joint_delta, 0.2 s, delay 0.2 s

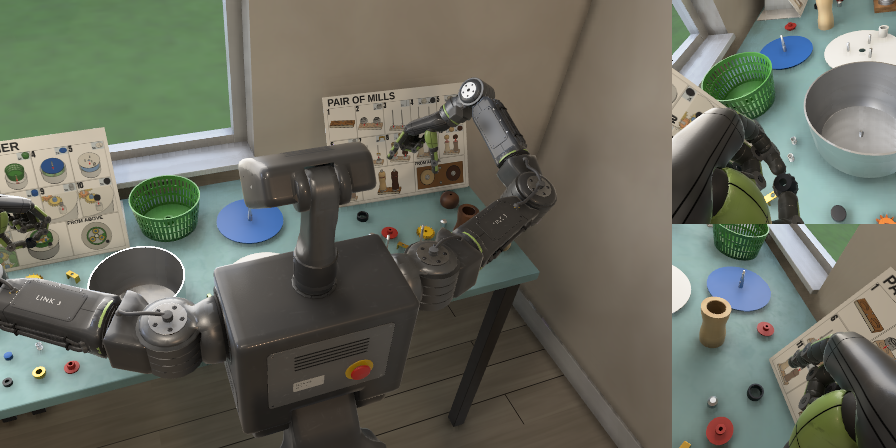R joints 87 70 -71 69 118 -87 -37, 480 -417 221, -19 18 -97, 71 71 -1, 72, tips 15 -12 123, 16 106 124, 6 44 74, -10 40 66, -21 39 59. L joints 95 62 -88 47 130 -102 -60, 463 449 195, -33 -19 -92, -51 86 1, 8, tips 18 -30 107, 18 -62 108, 6 -44 67, -10 -42 59, -21 -41 53. Torso joints 372. Base. Camera -544 219 1079, 68 -30 -67, -35 -94 6

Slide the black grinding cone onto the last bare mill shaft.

R498500500492503498492501t500500500i499500500m500500500r500500499l500500500 L503503500513499505509497t500498499i501504498m500500500r500500499l499500500 B500483500
